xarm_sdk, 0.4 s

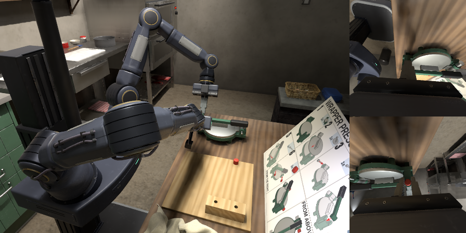R 387 229 73, -5 81 -59, -100 -6 0, 17. L 381 331 77, 4 -56 -83, 100 6 0, 0. Base. Camera 544 -548 562, -28 82 -50, 95 31 -1
right.set_servo_cartesian([386.6, 228.6, 73.2, 179.8, 53.7, -86.8])
right.set_gripper_position(130)
left.set_servo_cartesian([381.0, 331.1, 77.3, 179.7, 34.1, 93.4])
left.set_gripper_position(0)
base.move(0.0, 0.0, 0.0)

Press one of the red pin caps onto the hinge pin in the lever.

right.set_servo_cartesian([386.2, 225.9, 73.4, 179.9, 54.2, -86.7])
right.set_gripper_position(1)
left.set_servo_cartesian([380.3, 336.1, 76.6, 179.7, 35.2, 93.2])
